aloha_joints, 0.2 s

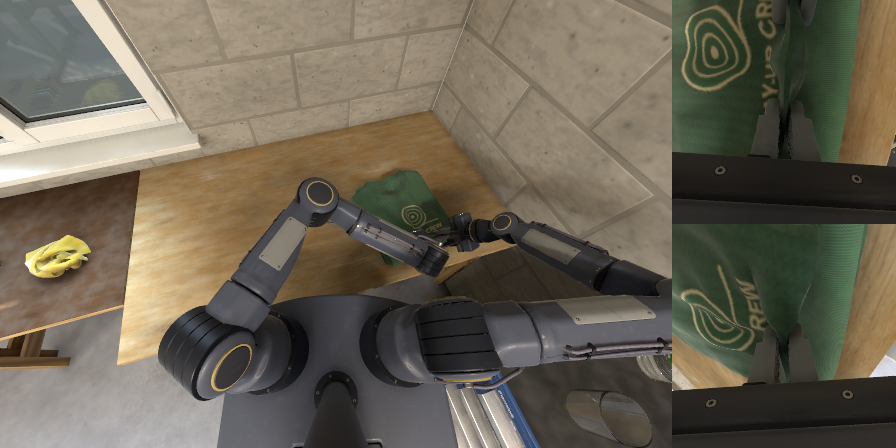R joints 88 60 56 107 -47 34 -130, 393 -364 839, 33 48 -81, -82 -27 -50, 7. L joints -28 103 54 81 -127 78 46, 366 -283 837, 56 -17 -81, -82 -28 -50, 7. Torso joints 589. Base. Head -2 61. Camera 38 -6 1584, 48 -2 -87, -4 -100 0
[-0.482, 1.804, 0.943, 1.414, -2.224, 1.356, 0.795, 0.06, 1.544, 1.046, 0.983, 1.862, -0.825, 0.595, -2.269, 0.07, 0.589, 0.000, 0.000, 0.000, -0.042, 1.064]

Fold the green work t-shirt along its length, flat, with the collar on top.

[-0.480, 1.806, 0.944, 1.415, -2.221, 1.352, 0.795, 0.04, 1.544, 1.043, 0.979, 1.866, -0.826, 0.596, -2.267, 0.05, 0.589, 0.000, 0.000, 0.000, -0.044, 1.063]
